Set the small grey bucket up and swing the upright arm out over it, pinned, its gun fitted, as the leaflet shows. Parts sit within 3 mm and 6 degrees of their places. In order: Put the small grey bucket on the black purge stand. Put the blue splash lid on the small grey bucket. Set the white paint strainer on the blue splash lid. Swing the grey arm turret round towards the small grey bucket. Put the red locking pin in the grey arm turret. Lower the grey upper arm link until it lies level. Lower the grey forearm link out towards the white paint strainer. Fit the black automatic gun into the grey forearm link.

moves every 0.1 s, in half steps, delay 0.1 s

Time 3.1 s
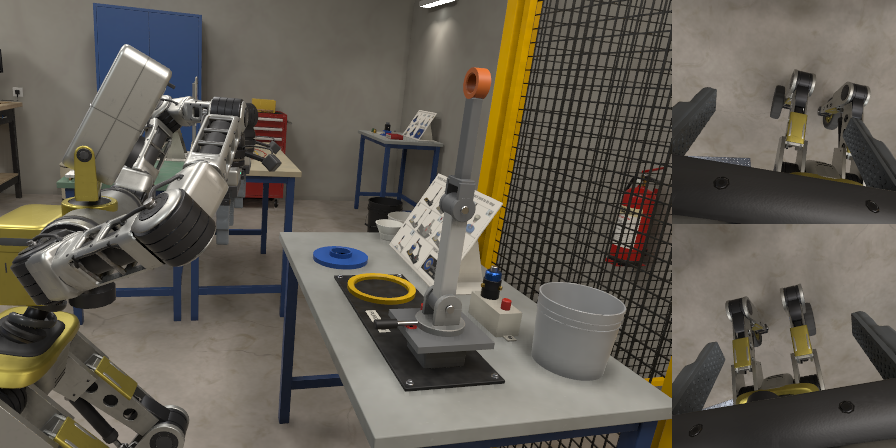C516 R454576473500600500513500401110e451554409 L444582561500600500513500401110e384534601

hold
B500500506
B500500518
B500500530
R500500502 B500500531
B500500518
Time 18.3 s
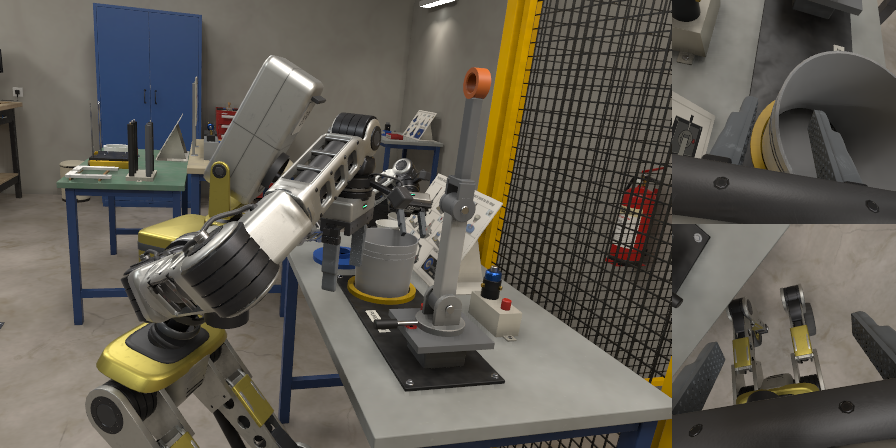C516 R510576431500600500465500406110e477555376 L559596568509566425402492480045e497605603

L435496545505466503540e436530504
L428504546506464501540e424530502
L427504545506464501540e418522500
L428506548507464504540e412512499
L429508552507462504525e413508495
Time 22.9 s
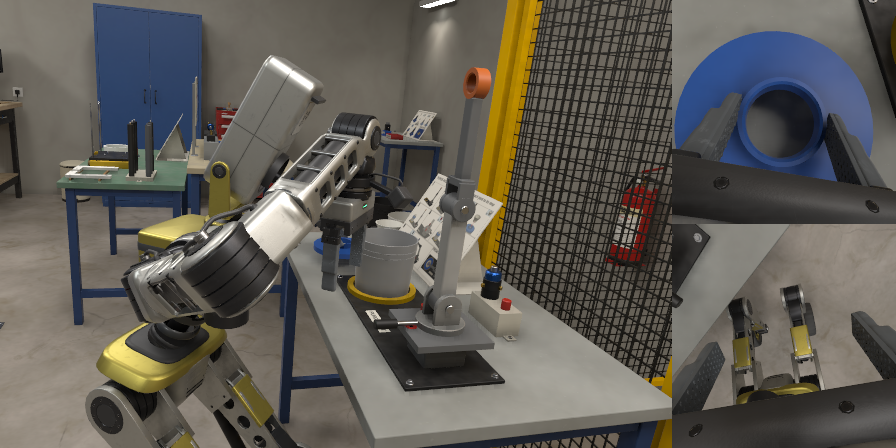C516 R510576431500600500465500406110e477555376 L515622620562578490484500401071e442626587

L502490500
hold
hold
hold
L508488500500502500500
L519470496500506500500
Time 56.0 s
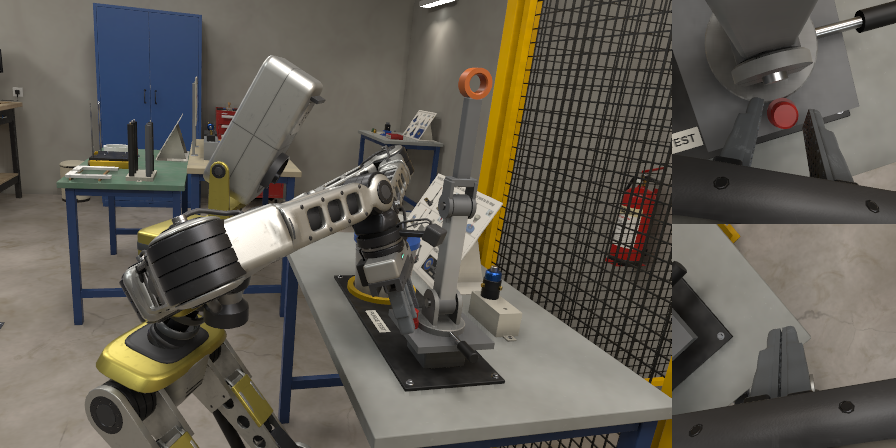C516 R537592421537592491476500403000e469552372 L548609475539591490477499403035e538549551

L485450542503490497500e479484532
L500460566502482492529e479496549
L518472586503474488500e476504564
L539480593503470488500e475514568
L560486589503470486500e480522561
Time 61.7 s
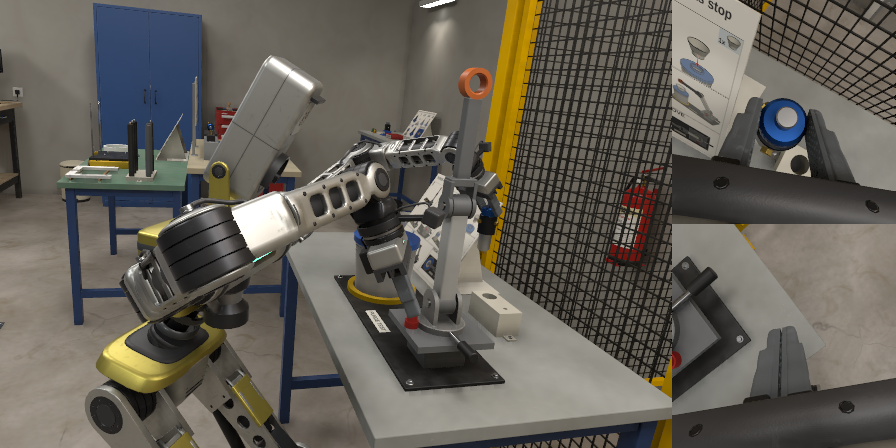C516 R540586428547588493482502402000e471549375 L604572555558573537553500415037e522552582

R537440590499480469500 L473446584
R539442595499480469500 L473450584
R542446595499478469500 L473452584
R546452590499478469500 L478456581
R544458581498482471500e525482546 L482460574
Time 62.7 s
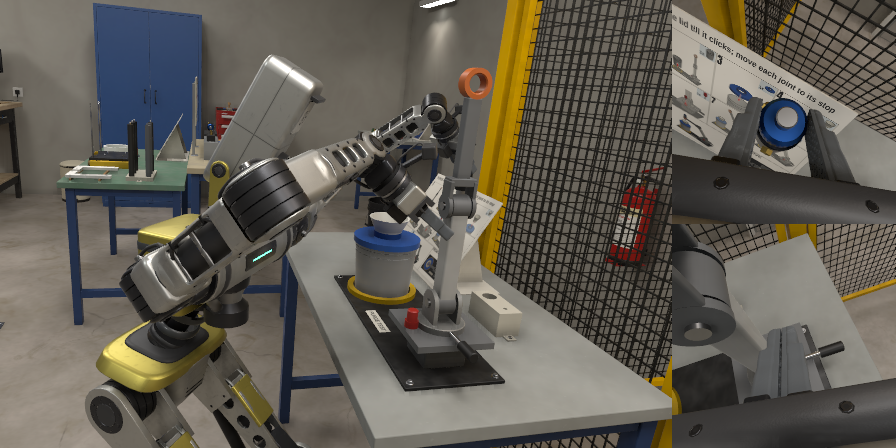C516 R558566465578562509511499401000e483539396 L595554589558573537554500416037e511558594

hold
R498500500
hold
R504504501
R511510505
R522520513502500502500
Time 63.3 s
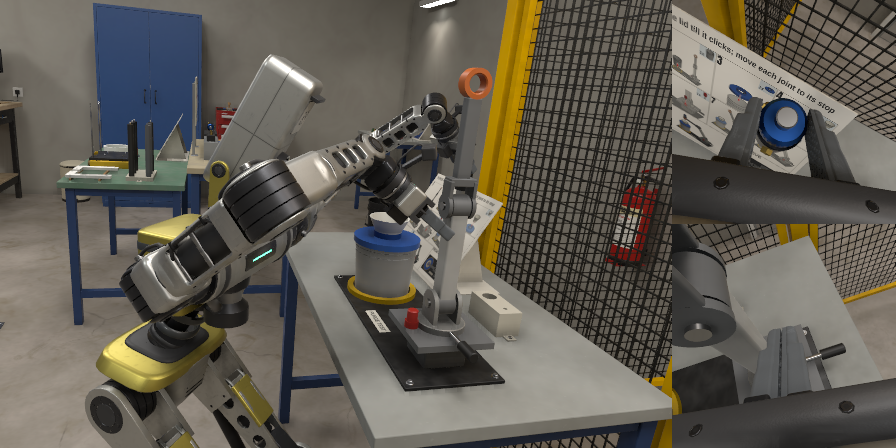C516 R559566465579561509512500401000e484540395 L595554589558573537554500416037e511558594

R530528521
R528526531500498498500
R516518540501494496500
R504510548501488494500
R495504558502480490500
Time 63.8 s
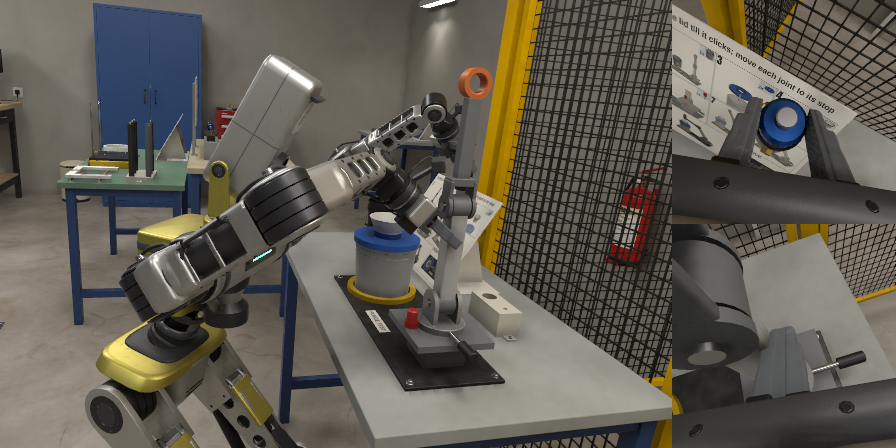C516 R564572472579560511514500401000e489542401 L595553589558572537554500416037e511558593

R492506572503474488500
R489512576505470487500
R489516569505472487500
R489518561506474489500
R491518551506478491500
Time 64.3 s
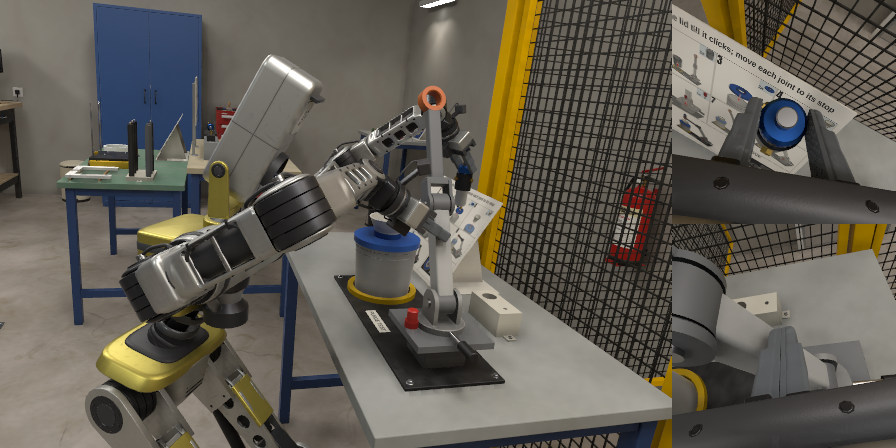C516 R561573487581550530535500406000e492544402 L595554589558572537554500416037e511558594

R494514538504484493500 L500498500
R495508521501490496500
R497506516
hold
R497506514502496500500
hold
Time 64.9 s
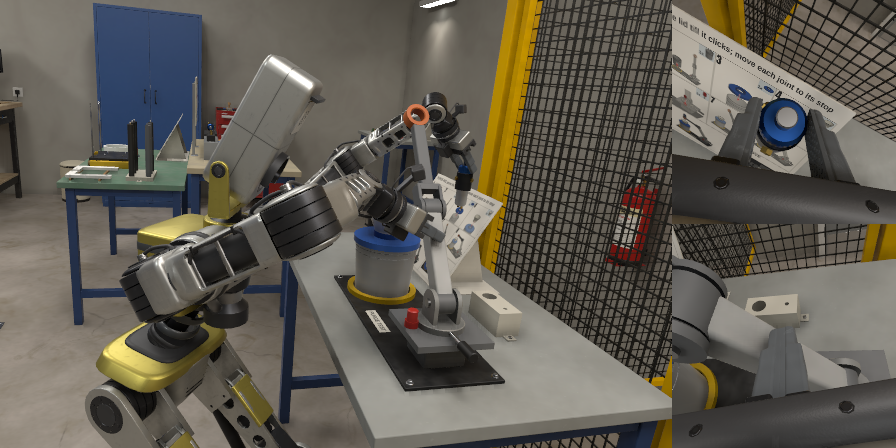C516 R561575491580546538543500409000e494547402 L595553589558572537554500416037e511558593

hold
R500492508502492500500
R501476504503486497500
R501448506506480491500
R498430510508478490500
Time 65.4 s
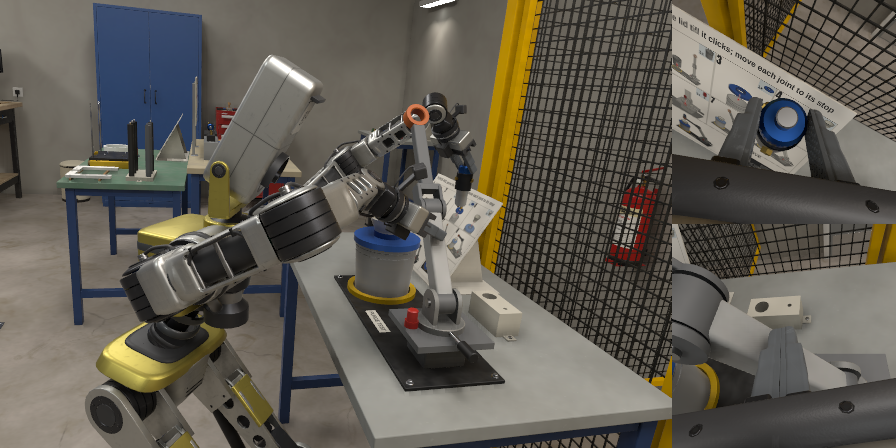C516 R561573492579545542547500412000e494547401 L595554589558573537554500416037e511558594

R493418523508474490500
R488412544509472488500
R485412558511470488500
R484416564511470488500
R481422567513470488500
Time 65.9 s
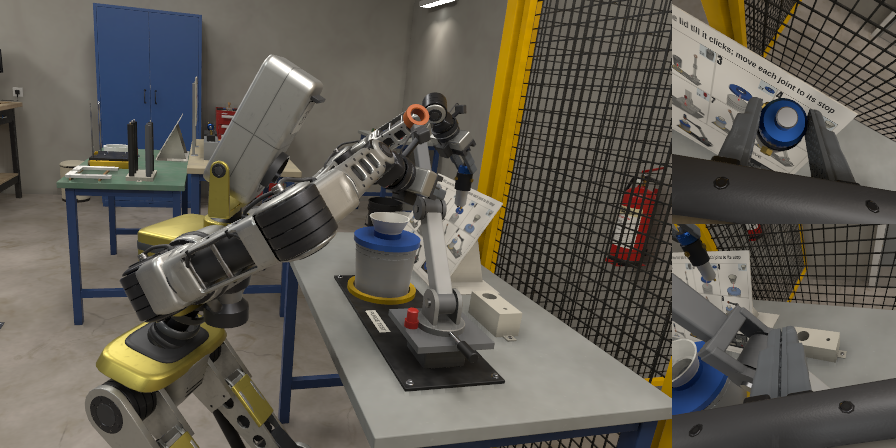C516 R559552501570534563566500425000e493546401 L595554589558573537554500416037e511558593

R480430573512472490500
R480452573510476492500
R480478571508482493500e512498546
R482506564e507494541
R481526557e504494536
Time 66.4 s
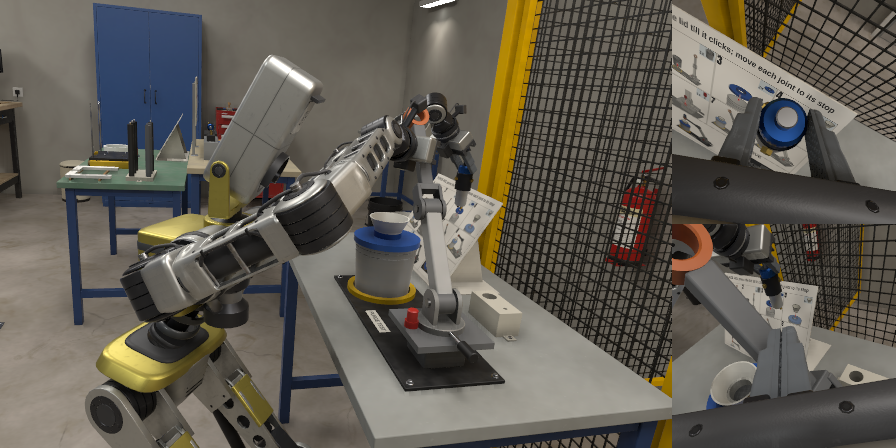C516 R554537518557523579581501442000e498547412 L595554589558573537554500416037e511558593

R479542557e505496534
R480550553e508502528
R482558543500498500500e513512523
R484562537e516522520
R485566531e519530515
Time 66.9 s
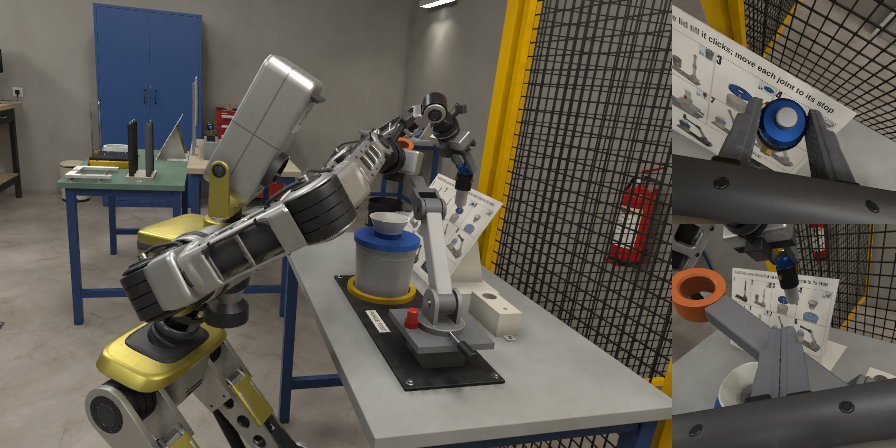C516 R551545531556521580582500443000e500547420 L595553589558573537554500416037e511558593

R485562523e521534509
R487550513e518530504
R492536508e510520502
R497520503
R498512502
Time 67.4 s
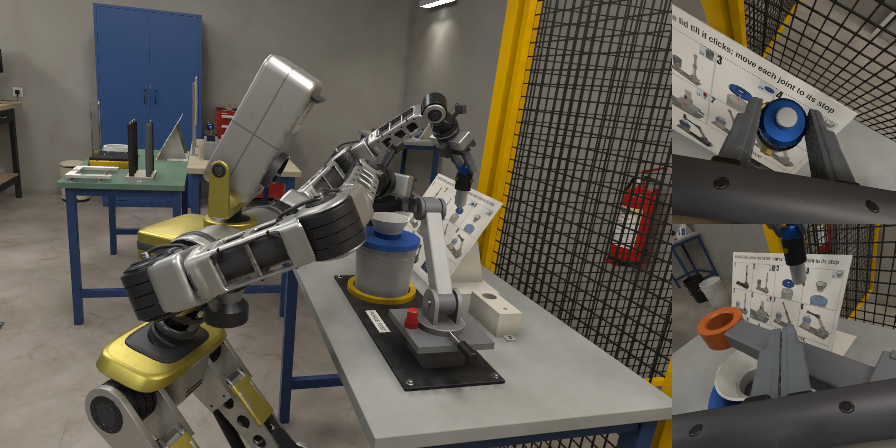C516 R548559537556521580582500443000e504554422 L595554589558573537554500416037e511558594

R498512502500498502500
hold
hold
R495504493 L489488495
R492492480 L476476487
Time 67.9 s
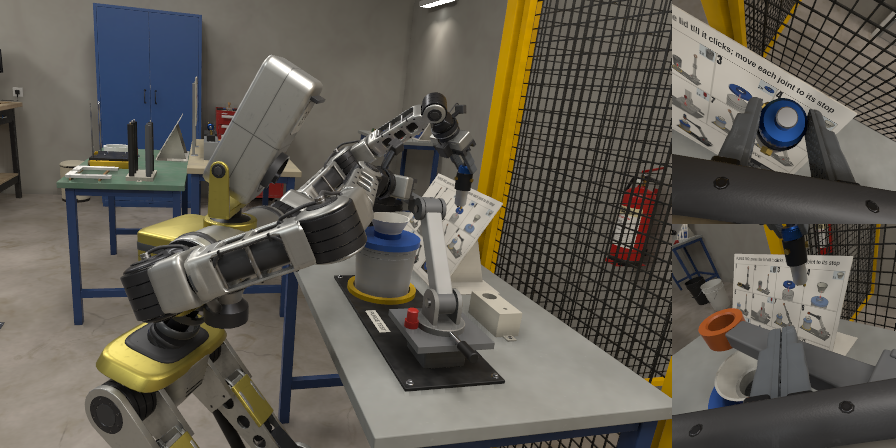C516 R548559537555519581582500443000e504555422 L595554589558572537554500416037e511558593

R489470459 L455458474500500498500
R486446444 L436448463
R482440441 L423444458
R484442443 L418448455e466464497
R490454455 L412452452e449456497
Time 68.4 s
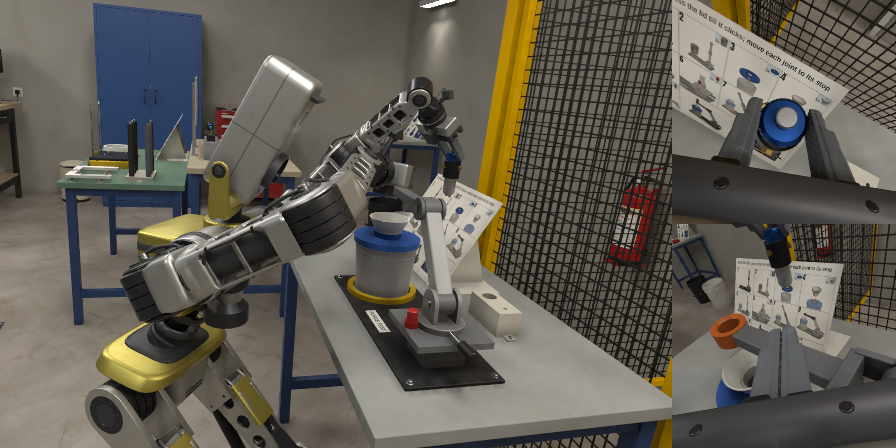C516 R545550526555521581583501444000e498548412 L582544582559572537554500416037e508554593

R490470471 L408458451500500498500e440452495
R495488487 L408464451e436454492
L408470451500498500500e431456489
L410476453e427458486
L415482457e429466486
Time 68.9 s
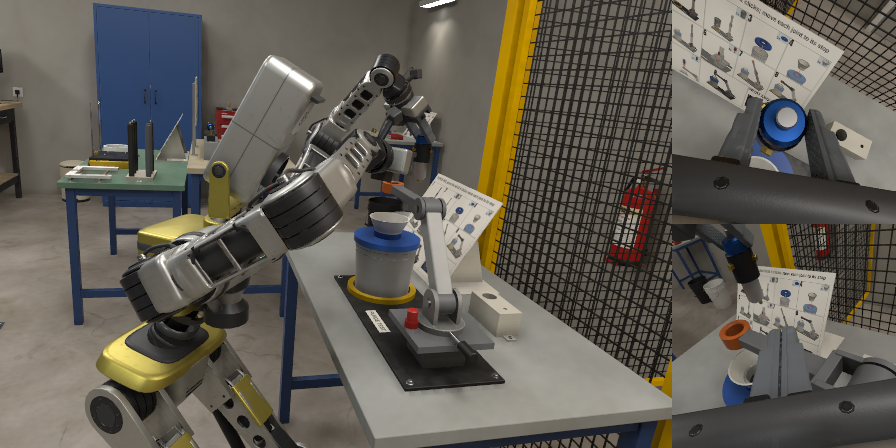C516 R543543520555521581583501444000e494544406 L560534571559571537554499416037e493542592

L436490467e441476487
R500500500 L458496478500500500500e453484490
L480498489e473492494
Le490496498
hold
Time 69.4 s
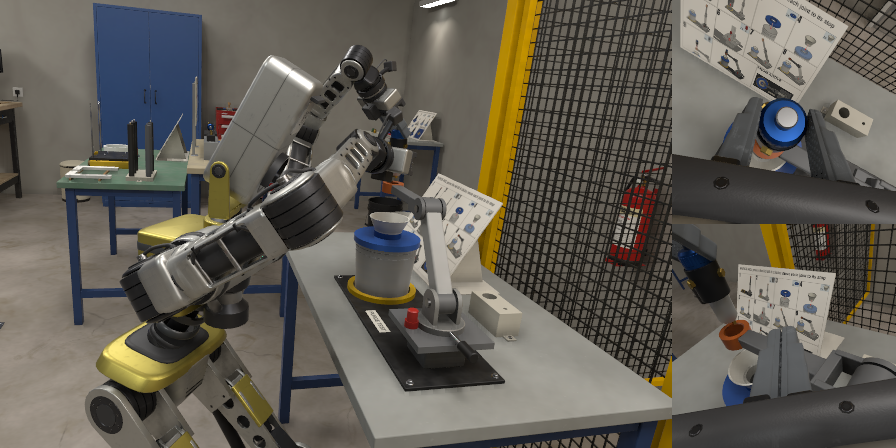C516 R543543520555521581583501444000e494544407 L543531562559571538554499416037e479536589

hold
L500500500
L498502500e488498499
L498506500e482498498
L498512500e484502500
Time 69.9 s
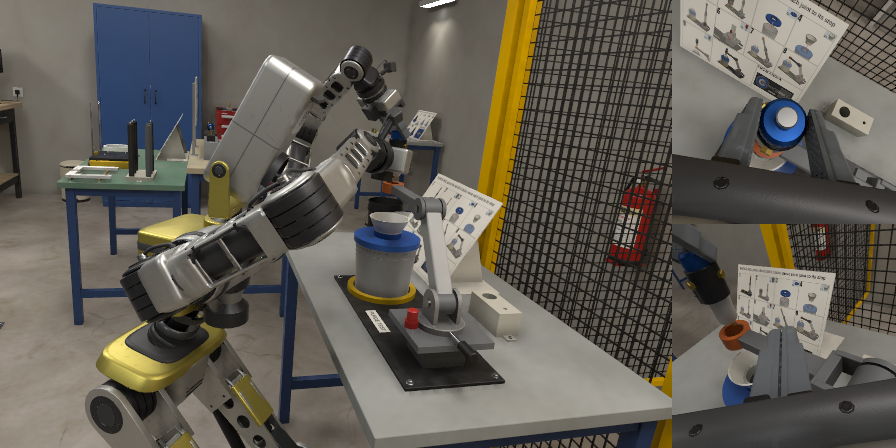C516 R543543520555521581583501444000e494544407 L543532562559572537554499416037e478536589

L498520498e487506505
L498524498e486508507
L498528500e484508509
L500532500e488512510
L500534500e495516513
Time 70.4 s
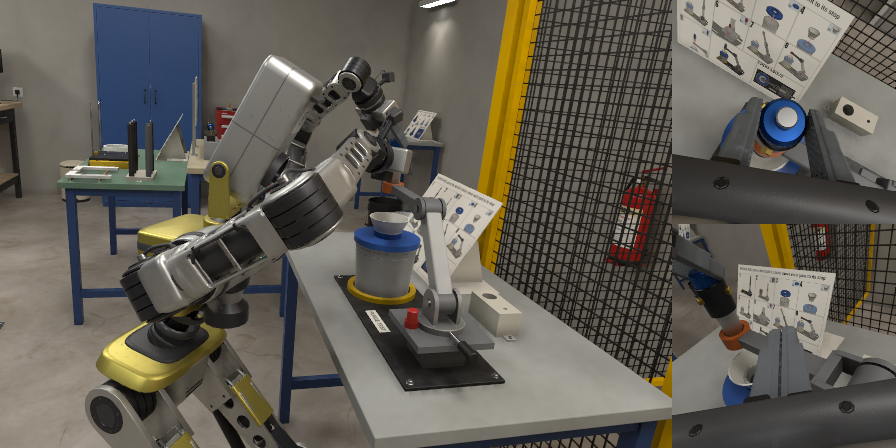C516 R543543520555521581583501444000e494544407 L543537562559571538554499416037e474537590

L500534500e501518515
L498532500e501516515
L498530500e492510508
L498520500e483504502
L498512500e484500499
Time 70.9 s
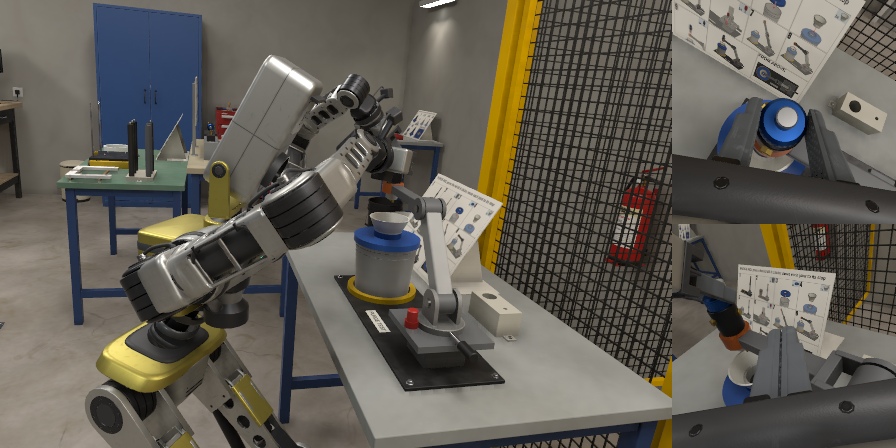C516 R543543520555521581583501444000e494544407 L543548562559571538554499416037e473541593

Le490498498
L500506498
hold
hold
L500508500498500502528
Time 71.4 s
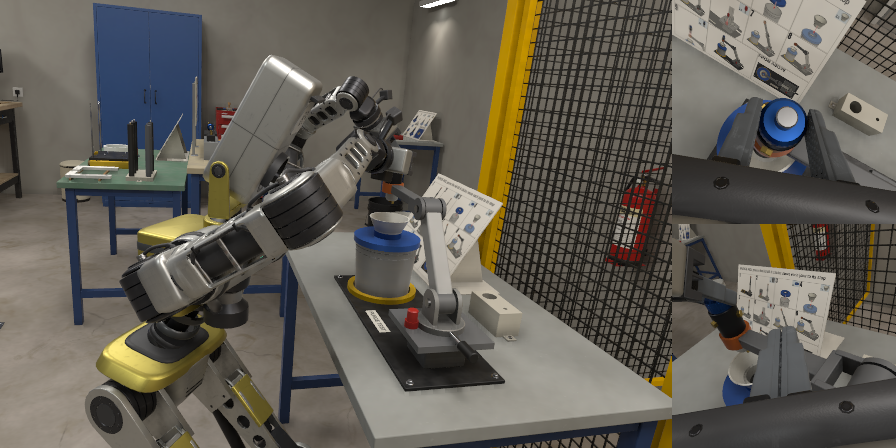C516 R543543520555521581583501444000e494544407 L543548562560571538554500416037e471541593

hold
hold
hold
R500500500500500500540 L497496497
R500500500500500500540 L493490494
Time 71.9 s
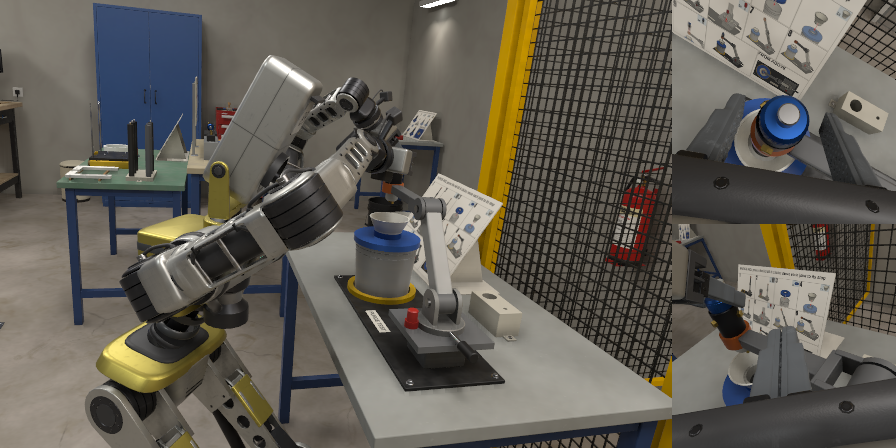C516 R543543519555521581583501444000e494544407 L543549562559571537554499416065e471541593

R500500500500500500540 L484478488
R500500500500500500522 L473464482
L464454478
L460448475
L460448475
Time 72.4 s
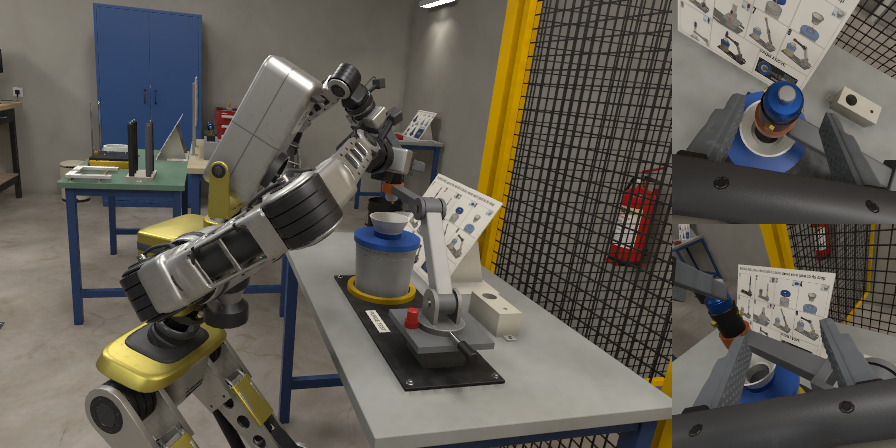C516 R543543520555521581583501444060e494544407 L536540558559572537554499416065e468537589

L462452477
L471462481
L480472487
L490484492
L495494497
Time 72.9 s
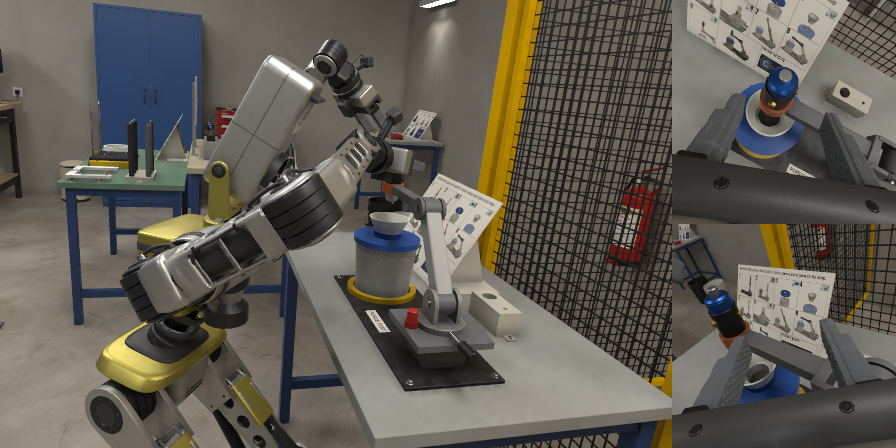C516 R543543520555521581583501444060e494544407 L529530553559572537554499416065e463531582

hold
hold
hold
hold
hold
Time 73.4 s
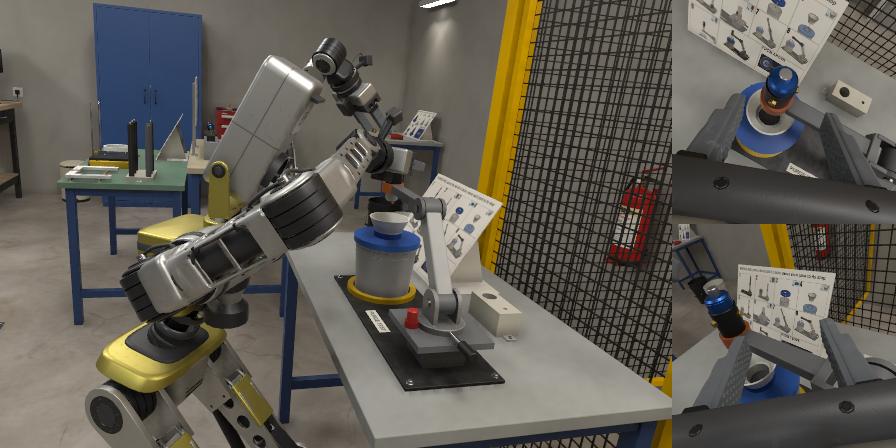C516 R543543520555521581583501444060e494544407 L528530553559572537554499416065e463531582

hold
hold
hold
hold
hold
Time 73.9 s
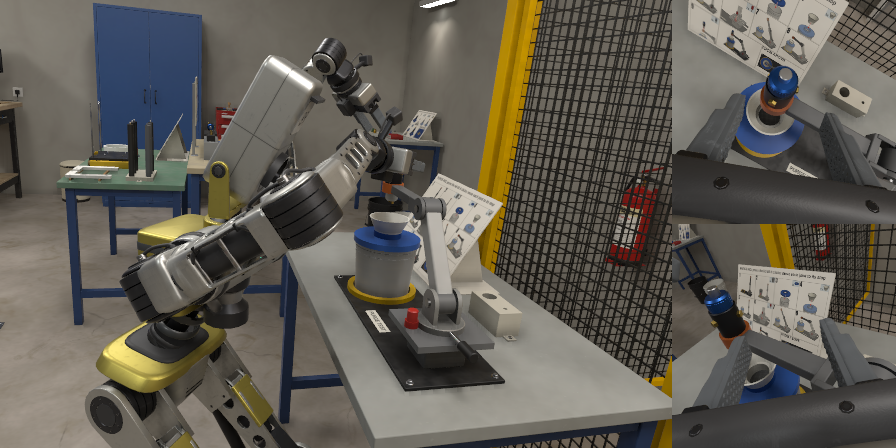C516 R543543520555521581583501444060e494544407 L528530553559572537554499416065e463531582

done
